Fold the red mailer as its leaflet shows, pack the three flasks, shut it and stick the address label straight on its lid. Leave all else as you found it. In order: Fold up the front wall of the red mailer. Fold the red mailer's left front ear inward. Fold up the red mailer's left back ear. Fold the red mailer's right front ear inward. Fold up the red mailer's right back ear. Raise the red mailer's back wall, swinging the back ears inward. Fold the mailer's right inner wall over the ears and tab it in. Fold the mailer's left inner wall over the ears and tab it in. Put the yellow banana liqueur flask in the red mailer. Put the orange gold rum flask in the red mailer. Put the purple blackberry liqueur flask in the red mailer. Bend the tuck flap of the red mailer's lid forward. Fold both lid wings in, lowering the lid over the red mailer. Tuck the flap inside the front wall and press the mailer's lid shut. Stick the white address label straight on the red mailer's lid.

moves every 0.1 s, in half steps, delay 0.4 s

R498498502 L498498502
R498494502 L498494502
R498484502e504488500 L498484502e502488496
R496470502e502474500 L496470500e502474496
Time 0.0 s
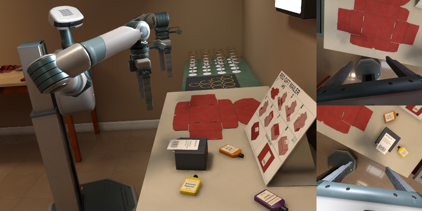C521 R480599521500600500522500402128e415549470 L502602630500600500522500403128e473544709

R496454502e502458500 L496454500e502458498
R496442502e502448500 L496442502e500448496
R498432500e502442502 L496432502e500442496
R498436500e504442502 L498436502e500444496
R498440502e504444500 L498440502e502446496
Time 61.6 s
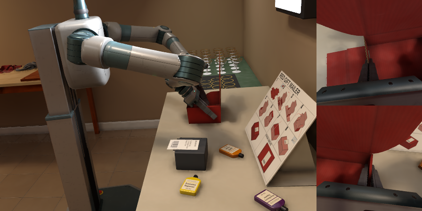C521 R556649585572568487482500402011e522572518 L556656645538592493481500402003e502566725

R500536500
hold
hold
R502522498
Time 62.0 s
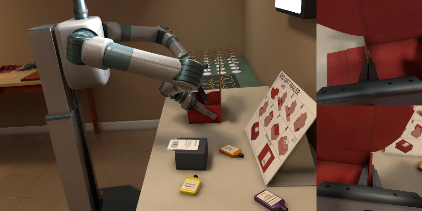C521 R556650585580559486482501402009e522575520 L556656645538592493482500402002e502566724

R502514498
R502508498498502492500
R502506500
hold
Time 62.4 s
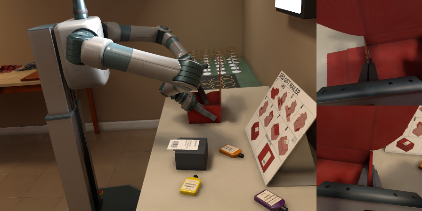C521 R556651585578560486482500402009e521576520 L556656645538592493482500402002e502566724

R502506500
hold
hold
R502506500498502492497
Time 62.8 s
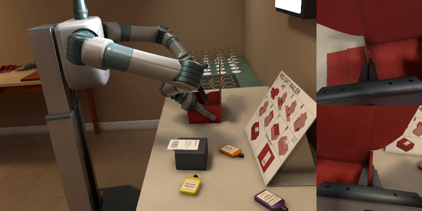C521 R556651585578560486482500402009e521576520 L556656645538592493482500402002e502566725

hold
L496518504500502502523
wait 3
L494496492500502506500
L496452492502504510500
L500408492502504514500
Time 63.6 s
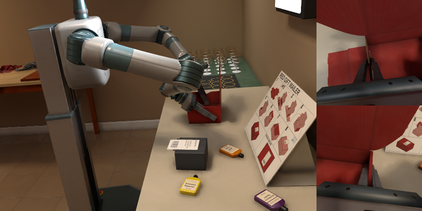C521 R556651585578560486482500402009e521576520 L556655646538592493482501402024e502565725

L506370496504504516500e516408498
L506370506504504518500e512410498
L506384520504506518500e504418504
L511416546504506518475e492440516
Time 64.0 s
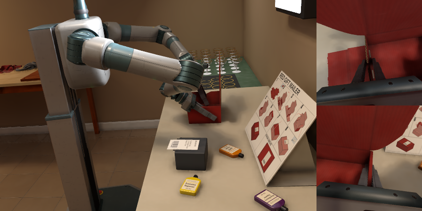C521 R556651585578560486482500402009e521576520 L556652645535594494480501402025e503561725

L514450578504506518500e479464533
L516482606504506518500e471482543
L517506624504506516500e463496549
L515528626504504516500
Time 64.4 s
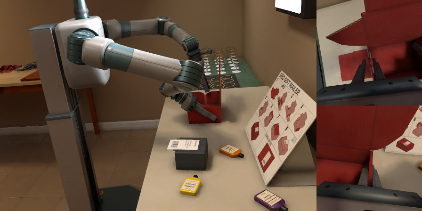C521 R556651585579560486482500402009e521576520 L557632647526597495478501403025e503547726

L513548620504504516500
L508568606504504516500
L506584596504506516500
L504590588504506514500
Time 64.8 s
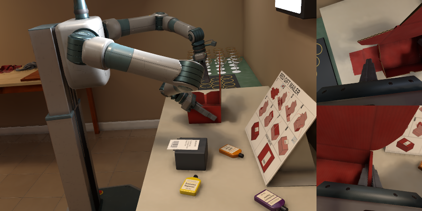C521 R556651585578560486482500402009e521576520 L560629664516599497474501403000e498545733

L502594586504504514500e500544496
L502578570504504512500
L501548544
hold
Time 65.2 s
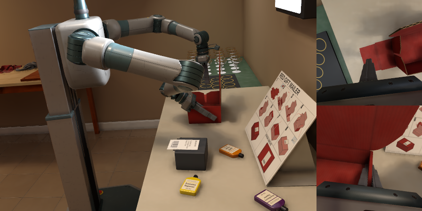C521 R556651585578560486482500402009e521576520 L562642684505600498471500404000e495552736

hold
L498500500
hold
hold
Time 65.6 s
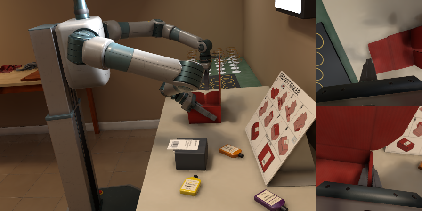C521 R556651585578560486482500402009e521576520 L562652692500600500469499405000e495556736

hold
L496514498500498500500
L492528498500496500500
L492532498
L494524496
L496512490
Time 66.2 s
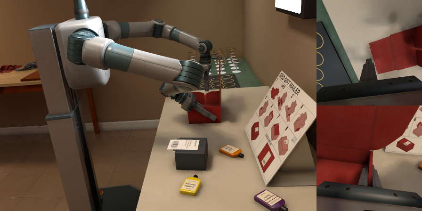C521 R556651585578560486482500402009e521576520 L562653693500600500469500405000e495556736

L498504486
L498502484
L498500486500500498500
L498498490496500484500
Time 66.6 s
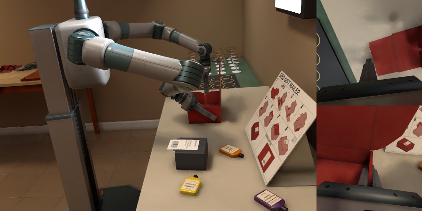C521 R556651585578560486482500402009e521576520 L561657693500600500471500404000e495559736

L498496492491500470500
L498494492485500458500
L498492492485498456500
L496492490489488466500
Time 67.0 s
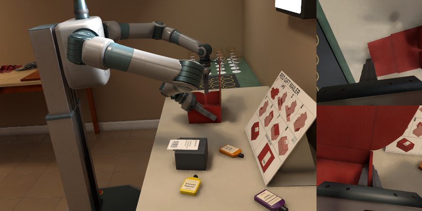C521 R556651585578560486482500402009e521576520 L561657691501600501471501404000e494559736

L494494488494474482500e480504516
L494494488496464494500
L492494490496464500500
L494484490492476508500
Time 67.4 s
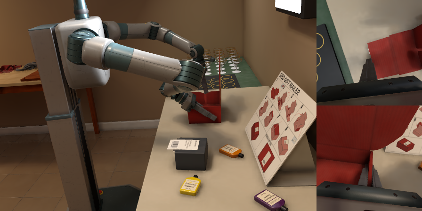C521 R556651585579560486482500402009e521576520 L561657691523597495473501404000e484560746

L494474490488490516500
L496466488485500522500
L498462488483506526500
L496460480481508526500
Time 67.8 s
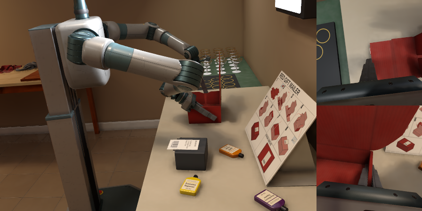C521 R556651585578560486482500402009e521576520 L561656691528596498491501400000e484560746

L495460472481510524500
L495462464481512524500
L493464456479514523500
L491470436472514521500
